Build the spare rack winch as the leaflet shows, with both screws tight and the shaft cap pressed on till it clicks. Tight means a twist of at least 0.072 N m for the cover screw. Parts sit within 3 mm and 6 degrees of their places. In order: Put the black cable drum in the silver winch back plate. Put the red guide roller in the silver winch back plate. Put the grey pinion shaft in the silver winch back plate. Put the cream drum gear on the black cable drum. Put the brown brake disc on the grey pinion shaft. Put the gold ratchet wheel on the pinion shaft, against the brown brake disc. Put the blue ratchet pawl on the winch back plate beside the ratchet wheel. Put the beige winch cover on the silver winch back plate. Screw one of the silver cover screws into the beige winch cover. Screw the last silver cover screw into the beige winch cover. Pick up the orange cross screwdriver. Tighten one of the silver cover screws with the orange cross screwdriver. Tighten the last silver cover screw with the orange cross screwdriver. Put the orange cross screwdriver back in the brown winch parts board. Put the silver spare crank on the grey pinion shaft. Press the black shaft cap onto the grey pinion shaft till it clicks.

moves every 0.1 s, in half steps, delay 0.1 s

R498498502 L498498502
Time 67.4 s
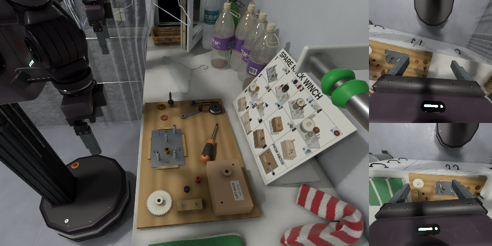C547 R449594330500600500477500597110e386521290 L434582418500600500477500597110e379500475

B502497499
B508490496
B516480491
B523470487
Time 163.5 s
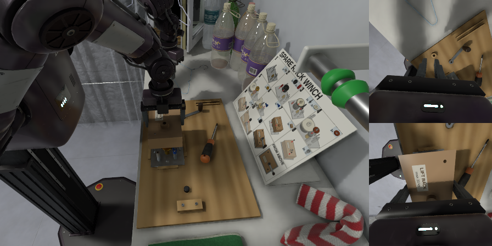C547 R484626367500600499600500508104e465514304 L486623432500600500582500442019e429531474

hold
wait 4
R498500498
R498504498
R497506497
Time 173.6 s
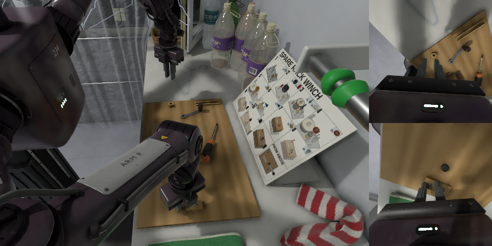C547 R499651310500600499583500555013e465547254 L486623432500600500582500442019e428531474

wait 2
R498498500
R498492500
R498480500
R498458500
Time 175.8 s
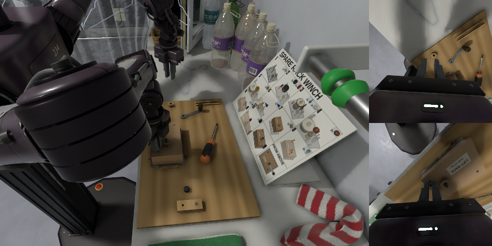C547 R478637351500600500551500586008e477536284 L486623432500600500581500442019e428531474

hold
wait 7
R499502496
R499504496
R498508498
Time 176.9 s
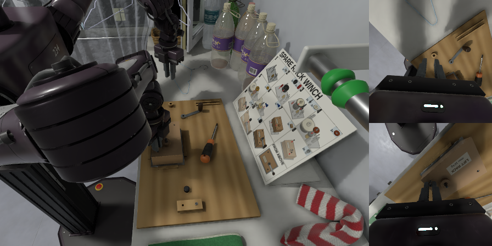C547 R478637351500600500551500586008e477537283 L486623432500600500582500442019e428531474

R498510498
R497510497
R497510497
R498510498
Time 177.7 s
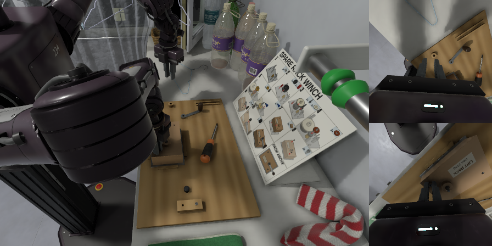C547 R478642351500600500551500586008e478539284 L486623432500600500582500442019e428531474

R498500498
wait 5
R498500498500506500500
R498500498500518500500
R498500498502544500500
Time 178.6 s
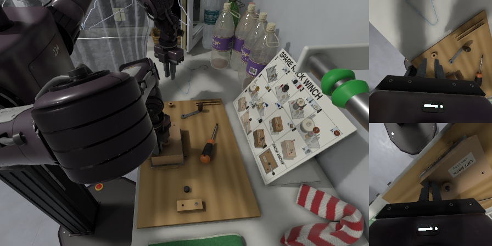C547 R478642351500600500552500585008e478539284 L486623432500600500582500442019e428531474

R498500498502570500500
R498500498500592500500
R498500498500608500500
R498498498500614500500e506520493
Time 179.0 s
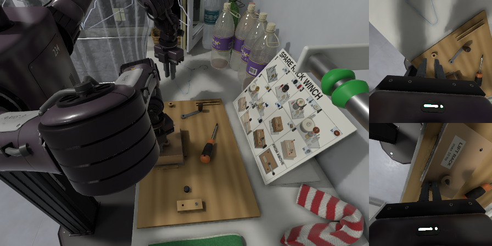C547 R478642351500600500587500549008e479543283 L486623432500600500582500442019e428531474

R498498498500614500500e500496500
R498498498500616500500e500494502
R498498498500616500500e501504496
R498498498500616500500e499496504
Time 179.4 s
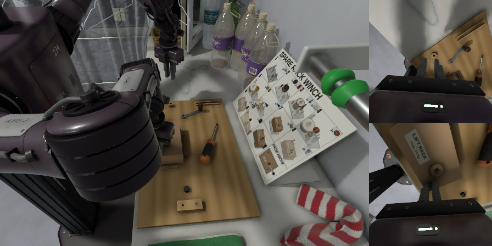C547 R478642351500600500593500464008e480544282 L486623432500600500582500442019e428531474

R498498498500616500500e500496502
R498498498500616500500e502508498
R498498498500616500500e500496502
R498498498500616500500
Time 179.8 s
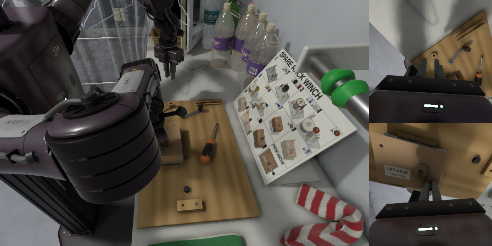C547 R478642351500600500530500405008e480545282 L486623432500600500582500442019e428531474

R498498498500616500500e500502498
R498498498500616500500e499494504
R498498498500616500500e500498502
R498498498500616500500e500500500
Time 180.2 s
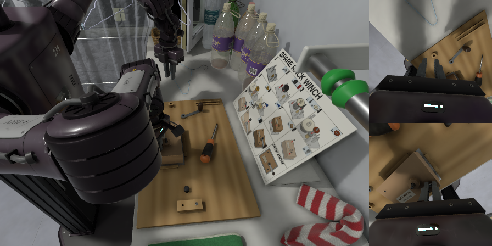C547 R478642351500600500445500417008e480544282 L486623432500600500582500442019e428531474

R498498498500616500500e500496502
R498498498500616500500
R498498498500614500500e502508498
R498498498500614502500e500492502
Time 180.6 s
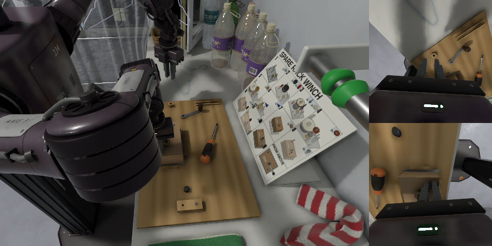C547 R478642351500600500400500491008e480545282 L486623432500600500582500442019e428531474

R498498498500614502500
R498498498500600500500e503512497
R498498498500582500514
R498498498500554500507
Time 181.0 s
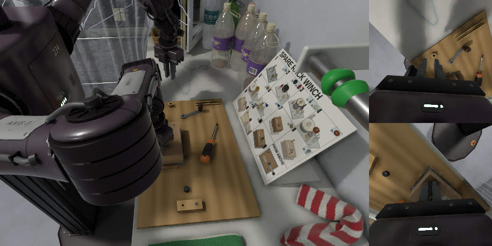C547 R478642351500600500427500568008e480545282 L486623432500600500582500442019e428531474

R498498498500526500500
R498498498500500498500
R498498498500480498500
R497500497500448500500e497486503
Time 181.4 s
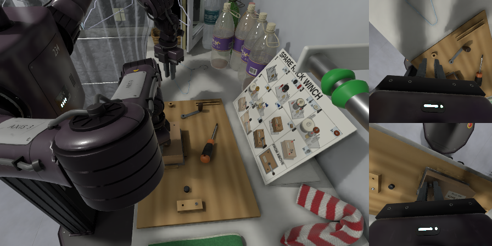C547 R478642351500600500445500583021e480547282 L486623432500600500582500442019e428531474

R497500497500416500500
R498498500500398500500
R498498500500388500500e496480509
R498498498500384500500
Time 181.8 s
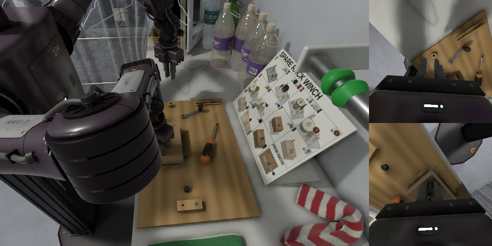C547 R478642351500600500408500540015e480544282 L486623432500600500582500442019e428531474

R498498498500384500500e494476509
R498498498500384498500
R498500498500384498500e492474507
R496500499500386500500
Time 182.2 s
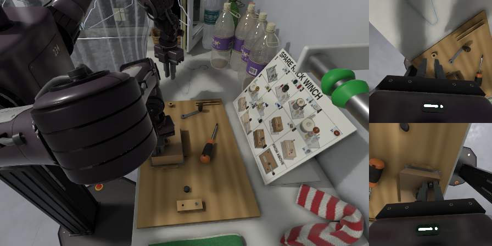C547 R478641351500600500411500454015e478538284 L486623432500600500582500442019e428531474

R496498499500386500500
R498498498500384500500e492476510
R498498498500384500500
R498498498500384500500e491476514
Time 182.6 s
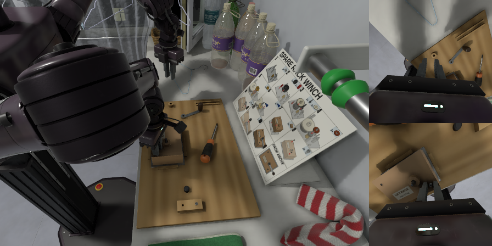C547 R478642351500600500480500402015e476533287 L486623432500600500582500442019e428531474

R498500498502384500500
R498500498502384500500e489474514
R498498498500384498500
R498498498500384498500
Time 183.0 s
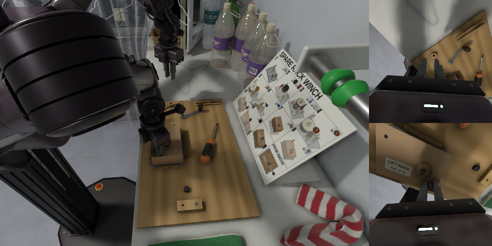C547 R478642351499600500564501423015e474527290 L486623432500600500582500442019e428531474

R498500498500384500500e486476517
R498498500500384500500
R498498500500386500500
R498498498502394500500
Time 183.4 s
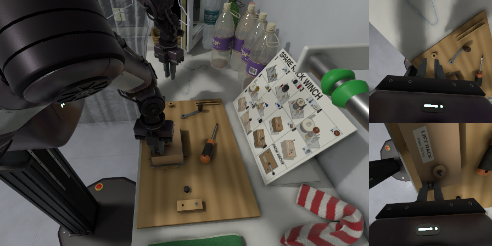C547 R478642351500600500600500502015e471522294 L486623432500600500582500442019e428531474

R498500498502408500485e500498502
R498500498500436498500
R498498498500468498500
R498498498500496500500
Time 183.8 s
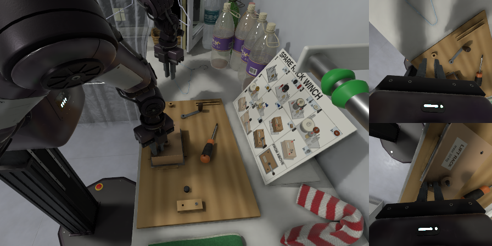C547 R478642351500600500576500565014e469520296 L486623432500600500582500442019e428531474

R498498498500518500500
R498498498500552500500
R498498498500582500500
R498498498500602500500
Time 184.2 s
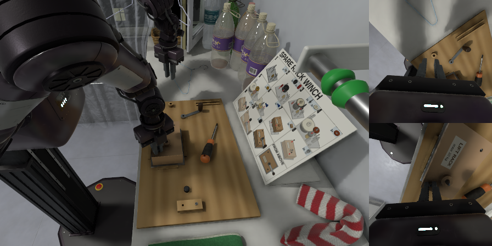C547 R478642351500600500585500552008e470521295 L486623432500600500582500442019e428531474

R498498498500612500500
R498498498500616500500e514526483
R498498498500616500500
R498498498500616500500
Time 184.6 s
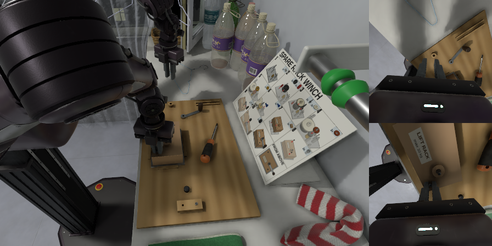C547 R478642351500600500596500472008e473527291 L486623432500600500582500442019e428531474

R498498498500616500500e511524486
R498498498500616500500
R498498498500614500500e511524488
R498498498500616500500
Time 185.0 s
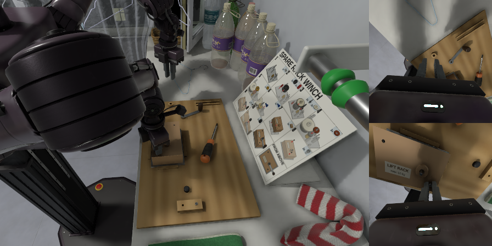C547 R478642351500600500538500408008e476533287 L486623432500600500582500442019e428531474

R498498498500616500500e508522490
R498498498500616500500
R498498498500616500500
R498498498500616500500e506520491
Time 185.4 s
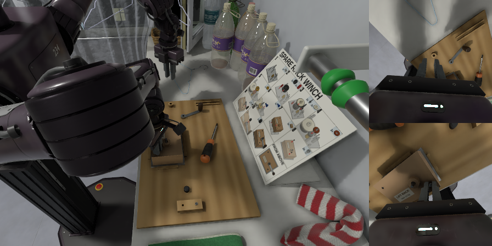C547 R478642351500600500452500412008e478538285 L486623432500600500582500442019e428531474

R498498498500616500500
R498498498500616500500
R498498498500616500500e506520493
R498498498500616500500e503510495
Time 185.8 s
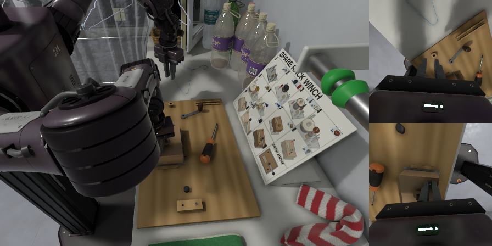C547 R478642351500600500402500482008e479543283 L486623432500600500582500442019e428531474

R498498498500614500500e500496502
R498498498500608500500
R498498498500594500514e503508497
R498498498502564500507
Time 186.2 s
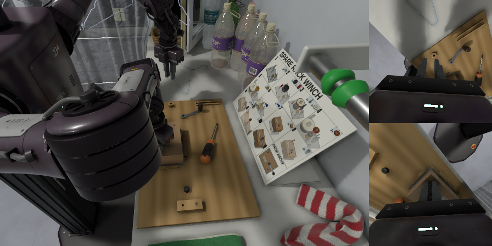C547 R478642351500600500423500564008e480545282 L486623432500600500582500442019e428531474

R498498498500534500500
R498498498500514500500
hold
hold
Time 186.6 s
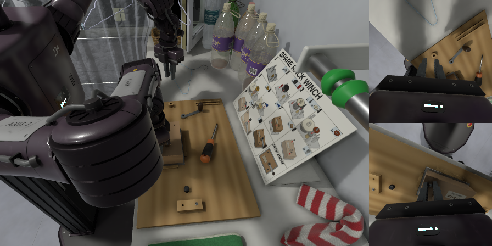C547 R478641351500600500448500585015e480546282 L486623432500600500582500442019e428531474

hold
hold
R498500498500490500500
R498500498500476500500
R498498500500446500500
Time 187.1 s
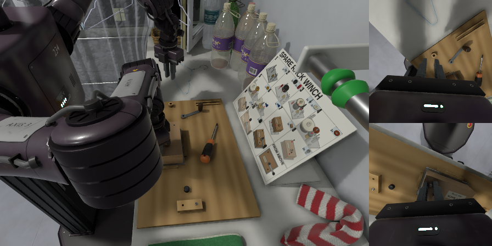C547 R478642351500600500445500584015e480546282 L486623432500600500582500442019e428531474

R496498499500418500500e496482507
R497498497500400498500
R498498498500388498500e494478507
R498500498500384500500
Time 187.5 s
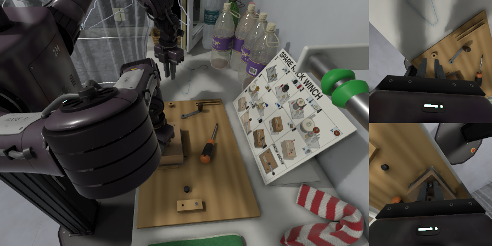C547 R478641351500600500408500540015e479543283 L486623432500600500582500442019e428531474

R498500498500384500500e494478509
R498498498500386500500
R498498500500386500500e494476511
R498498500500384498500
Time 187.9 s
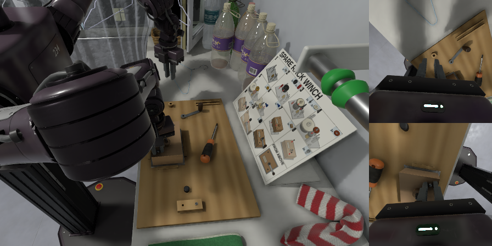C547 R478642351500600500411500454015e478538285 L486623432500600500582500442019e428531474

R498498498500384498500e491476512
R497500497500384500500
R498500498500384500500e491476514
R498498498500384500500
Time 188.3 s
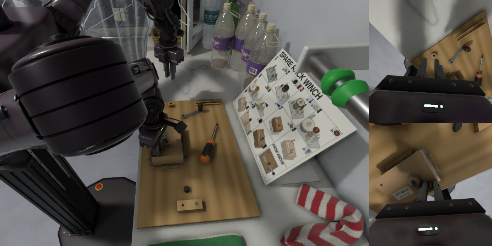C547 R478642351500600500480500402015e476532287 L486623432500600500582500442019e428531474

R498498498500384500500e489474514
R498498498502384500500
R498498498502384500500
R498498498500384498500e487474522
